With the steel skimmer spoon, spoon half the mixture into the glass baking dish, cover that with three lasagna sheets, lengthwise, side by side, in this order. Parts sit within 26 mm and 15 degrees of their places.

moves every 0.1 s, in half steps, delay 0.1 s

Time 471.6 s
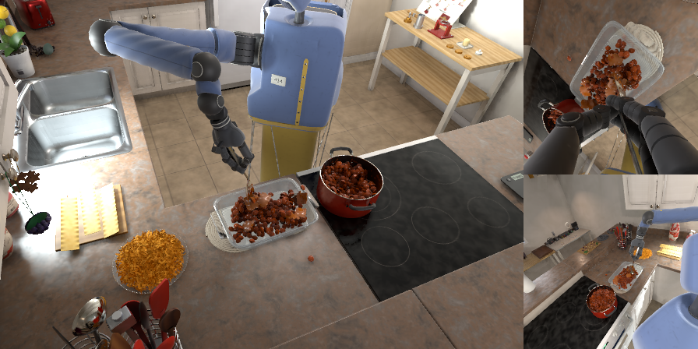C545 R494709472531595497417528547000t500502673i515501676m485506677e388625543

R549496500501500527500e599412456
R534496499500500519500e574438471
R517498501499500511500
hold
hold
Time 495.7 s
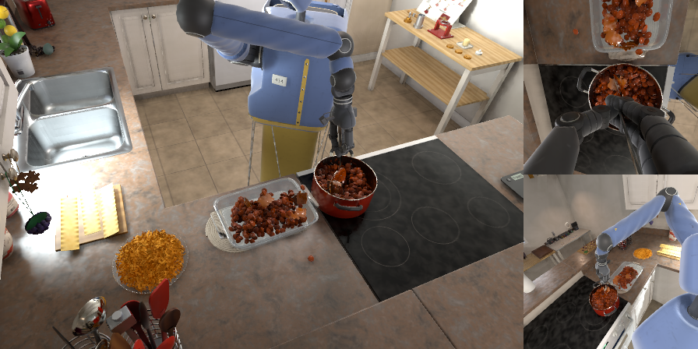C545 R578707490516597482469523592000t500501673i515500677m485505677e459601513

R509510490500468500500
R508496487498464501500
R511498488498462501500
R513498487500462500500
R513498487500464500500m500483491
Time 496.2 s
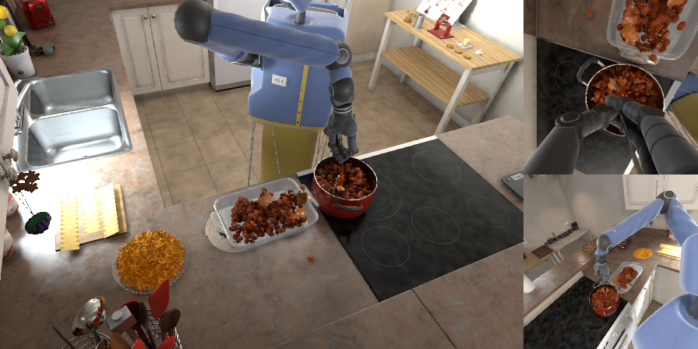C545 R580710486521597488439523576000t500501673i515501677m485505677e457606511

R513498489499464498500i500484491
R516498490499462498500
R516498490499462498500e501502497
R518498492497464499500
R519498494497464499500
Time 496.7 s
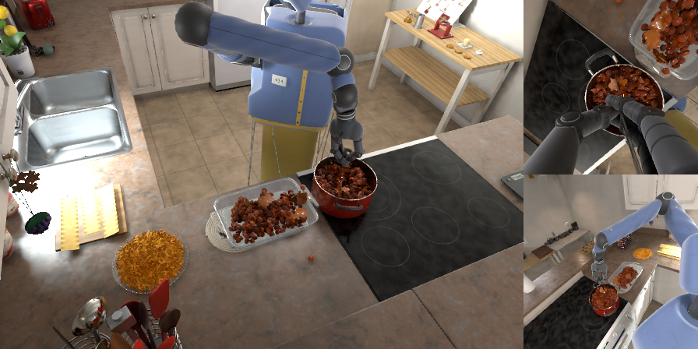C545 R583710484523597496417522551000t500502673i515501677m485505677e458606510

R519498494499462498500
R517498494499462496500
R518500496498462494500
R517504501499464492500
R514508504502466489500
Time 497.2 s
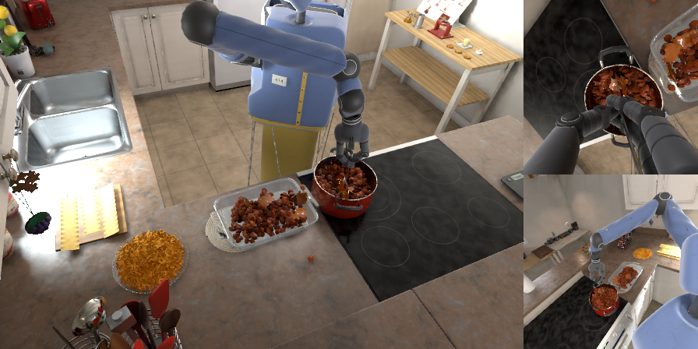C545 R586711482524597504405522523000t500502673i515502677m485506677e462605509

R503518503504470480500
R491526499507478470500
R475532494511488465500
R466534488514496459500
R468538488516500459500
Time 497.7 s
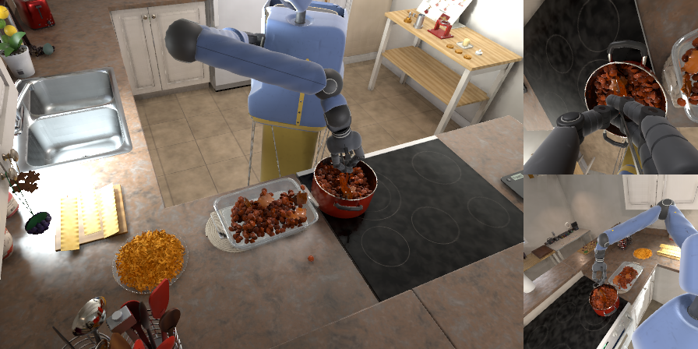C545 R582717481543589516410542506000t500502673i515502677m485506677e443623505

R471542489516502459500
R475546489516500459500e392632505
R478548491516500459500e402636510
R483540493516502461500e412638513
R485532494516502461500
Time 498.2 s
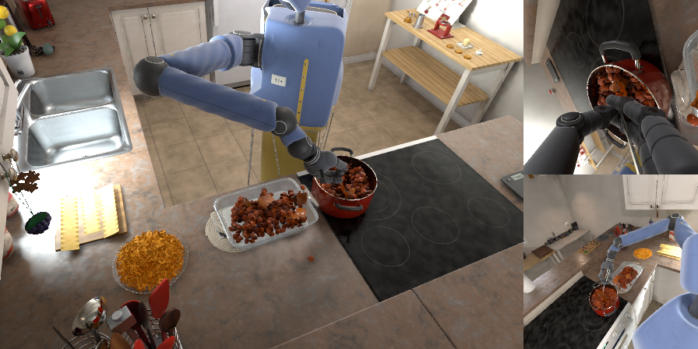C545 R575726478566571526425565513000t500502673i515501677m485506677e422646506

R485518494514502461500
R480504492515502463500
R473498490515500463500
R469498489514500459500
R465502491516502459500
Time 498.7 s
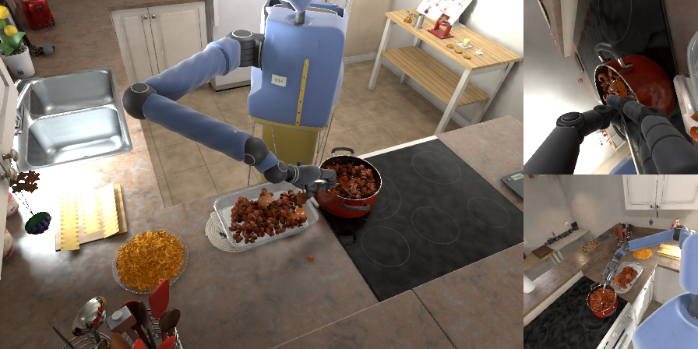C545 R569729475583545534447582522000t500503673i515502677m485506678e406673511

R466506493517502458500
R468506498516502461500
R471506501517502463500
R472500505515500463500
R472494505514500466500
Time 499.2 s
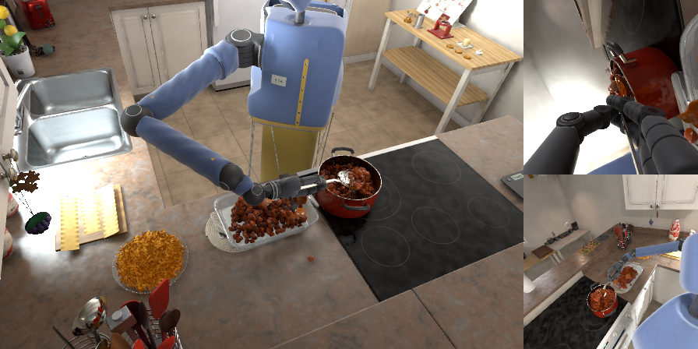C545 R559729474593507537479591535000t500502673i515502677m485506677e394706523

R474486505513500470500
R478484503511500475500
R490488501
hold
hold
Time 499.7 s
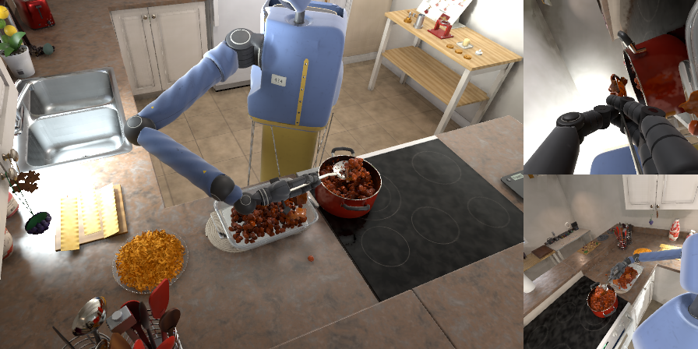C545 R554726475592490537493591541000t500502673i515502677m485506677e392719529

R503498503501500497500
hold
hold
hold
hold
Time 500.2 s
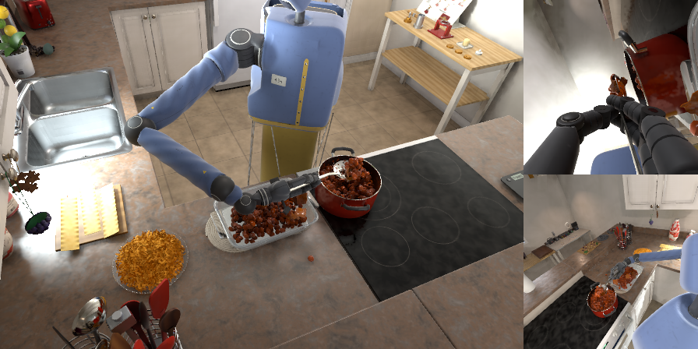C545 R554726475592489537494591541000t500502673i515502677m485506677e392719529

R479498501501506497500
R451496498501512497500
R420498495501518497500
R405496494501522497500
R397496495501526497500e425494595
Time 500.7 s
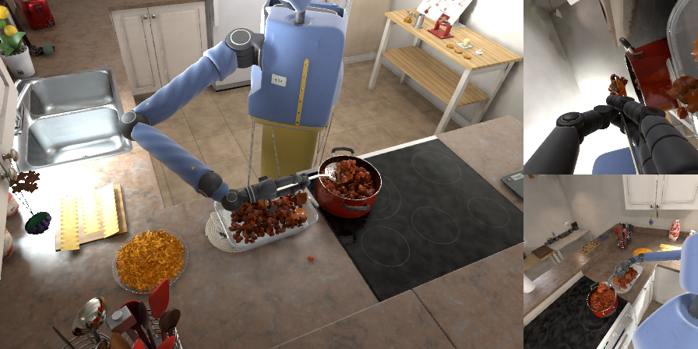C545 R541726474595488527499591542000t500502673i515502677m485506677e384720538

R399498494501524497500e431492595
R399500490500522500500e442494589
R401502487501520502500
R403504482501516502500
R408508476499510504500
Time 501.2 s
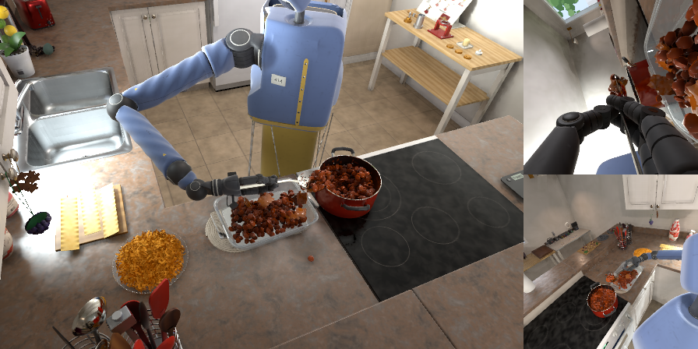C545 R513727470599490507507591542000t500502673i515502677m485506677e367717562

R408510472500508506500
R408508472501508508500
R408510472501508508500
R411508473499508509500
R410508471499508509500
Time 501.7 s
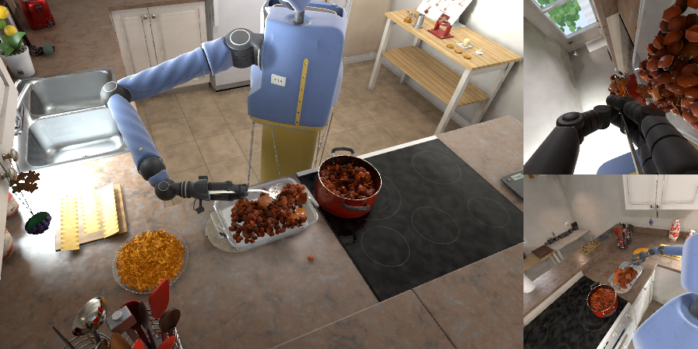C545 R488730462600497498503591542000t500502673i515502677m485506677e360710574

R414506472499508511500
R430498475502506518500
R451488481501504527500
R481476487500502532500e495416485
R504472494501502535500e497412480
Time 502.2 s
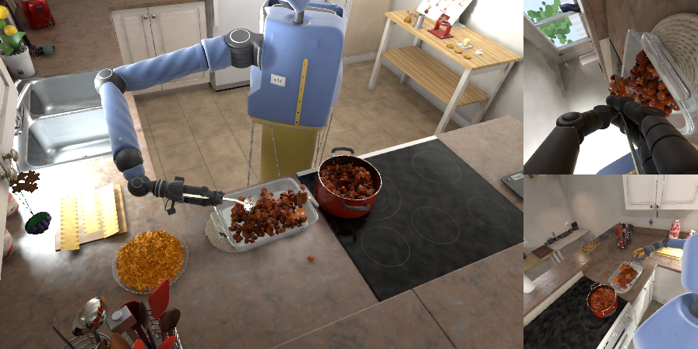C545 R468731455598517492488590542000t500502673i515502677m485506677e356694577

R523470499503500539500e507418472
R530472500503500539500
R535468499503498539500
R540470499503498539500
R544462500503500539500
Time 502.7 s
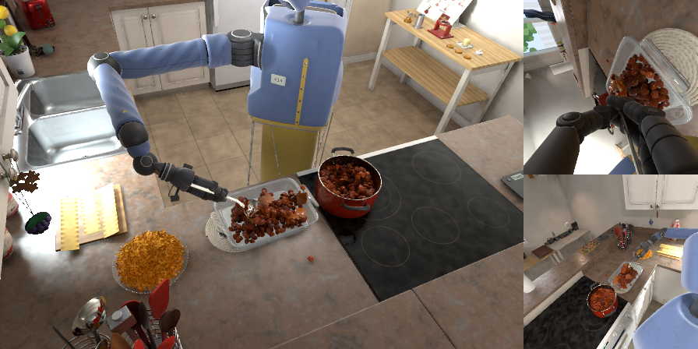C545 R474725455588547493461581544000t500502673i515501677m485506677e358678570

R546458499502500537500
R549456500502498537500
R552458499503498539500
R556460498503500539500
R561462498503500539500e573404429
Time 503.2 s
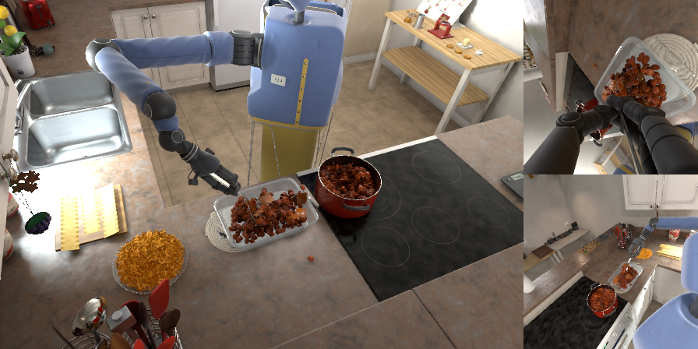C545 R486716454567574494436562545000t500502673i515501677m485506677e367656555

R563468500503500539500e582400430
R563474500502500537500e591412427
R565478499502498537500e600416426
R566484496502500537500
R566488496502500537500
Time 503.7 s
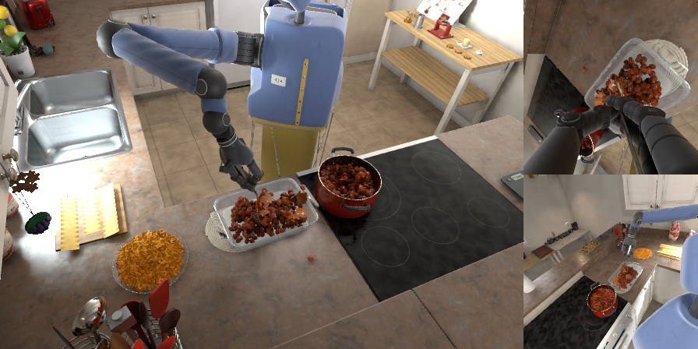C545 R501710453538592496419535546000t500502673i515501677m485506677e389632537

R563492498503500535500e626414442
R553496501503500528500e613420460
R539496502501500521500e587440475
R518500502499500511500
R505498503499500504500
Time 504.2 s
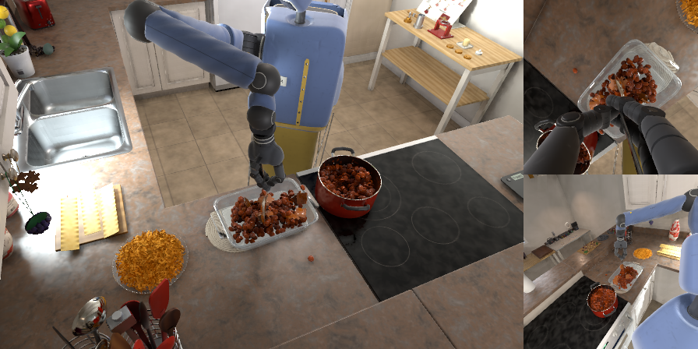C545 R513710452513599498413513547000t500502673i515501677m485505677e417612525

hold
hold
hold
hold
hold
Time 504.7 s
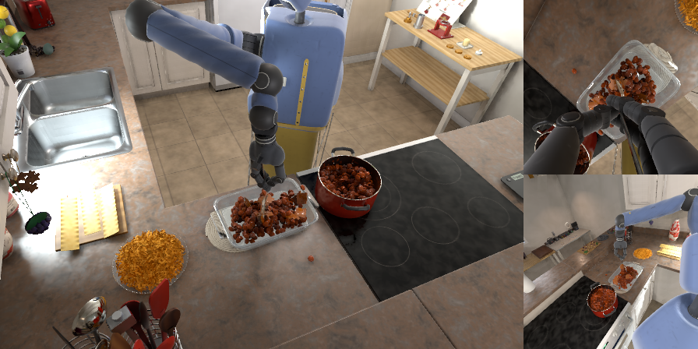C545 R513710452513599498413512547000t500502673i515501677m485505677e419610524

R503498501
hold
hold
hold
hold
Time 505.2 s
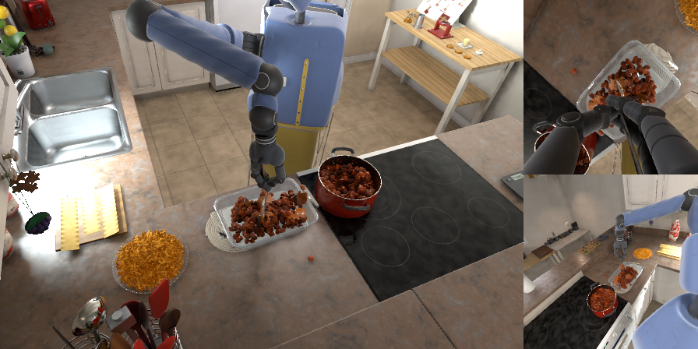C545 R513710452513599498413512547000t500502673i515501677m485505677e419610524

hold
hold
hold
hold
hold
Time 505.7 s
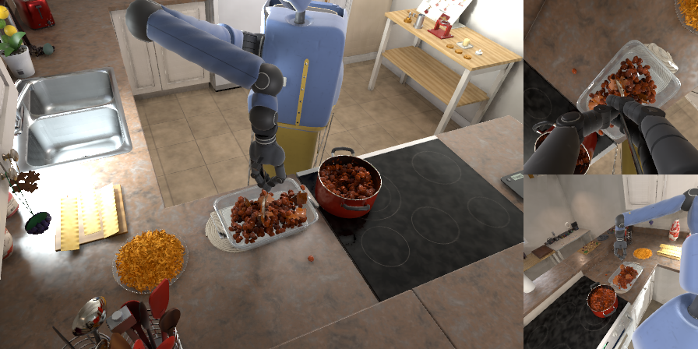C545 R513710452513599498413512547000t500502673i515501677m485505677e419610524

hold
hold
hold
hold
hold
